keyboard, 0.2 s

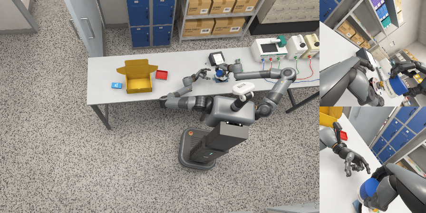R 581 1571 967, 0 100 -2, -56 2 83, 49, tips 16 13 123, 26 78 125, 6 78 125, -14 43 56. L 502 1628 982, 99 4 -15, -14 -16 -98, 51, tips 17 -1 123, 28 -92 125, 6 -44 75, -13 -40 67. Base. Camera 2639, 3 93 38, 100 -3 0

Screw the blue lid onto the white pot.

R> q13 x15 L> x1
